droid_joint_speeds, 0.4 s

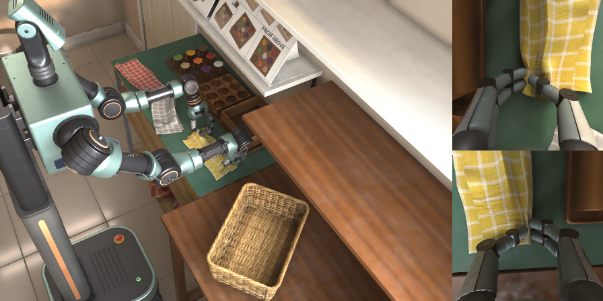R joints 37 -6 50 13 -81 -3, 625 -102 17, 9 32 -94, 99 8 12, 1, tips 0 -8 141, 12 10 144, -12 12 144. L joints 29 -9 63 9 -82 7, 603 94 17, 15 -30 -94, -99 -9 -13, 2, tips 0 9 142, 12 -10 144, -12 -10 144. Torso joints 750. Base. Camera -32 -1118 1484, 34 56 -76, 87 -49 3

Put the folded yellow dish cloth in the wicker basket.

[-0.18, -0.02, 0.31, -0.04, -0.02, -0.01, 1.00, 0.000, 0.044, -0.022, 0.000, -0.037, -0.017, 0.000, -0.037, -0.015, -0.14, -0.02, 0.22, -0.03, 0.01, -0.03, 1.00, 0.000, -0.021, -0.007, 0.000, 0.020, -0.004, 0.000, 0.019, -0.003, 0.000, 0.000, 0.000, 0.000]
